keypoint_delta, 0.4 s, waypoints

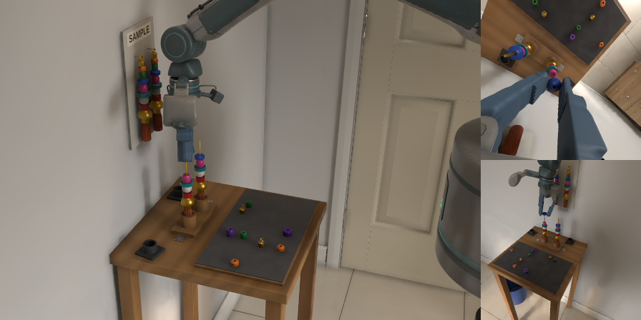R -115 609 1214, -1 99 -14, 2 -14 -99, 23. Base. Camera 1609, 0 45 89, 100 -1 0

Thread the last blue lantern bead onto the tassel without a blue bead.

R500536500500499494499500505 B500500500
